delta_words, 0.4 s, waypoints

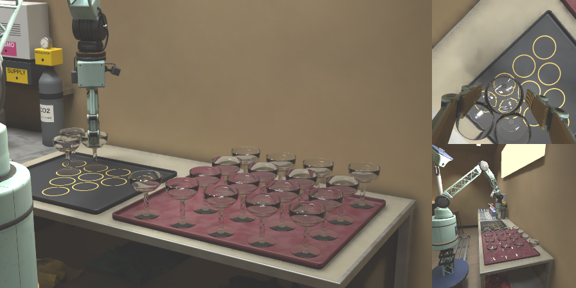R -377 568 2120, 0 100 0, 15 0 -99, 106. Base. Camera 1459, 0 27 96, 100 -1 0

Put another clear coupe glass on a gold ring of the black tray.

R right 2 up 30 near 5 tipaway 0 B500500500
